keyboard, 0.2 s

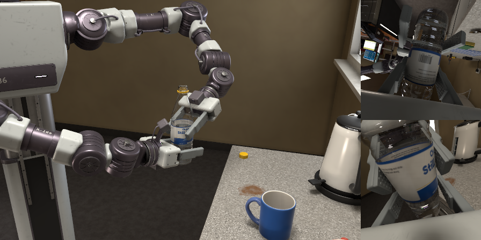R 25 405 827, 71 21 67, 68 1 -73, 74. L -8 348 789, -55 41 -73, 80 0 -60, 57. Camera 554, 0 37 93, 100 0 0

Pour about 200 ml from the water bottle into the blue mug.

L> x3
